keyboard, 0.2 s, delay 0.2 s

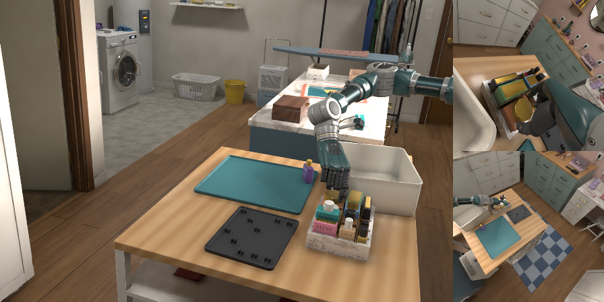R 321 525 1054, -1 100 -2, 18 -2 -98, 39, tips 15 10 124, 15 83 126, 7 44 74, -10 40 64, -21 39 58. Base. Camera 618, 2 37 93, 100 -4 0

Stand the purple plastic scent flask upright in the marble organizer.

> a3 r5 w32 e2 x18 thumb 0 -1 -1 index 0 0 -1 ring 0 0 -1
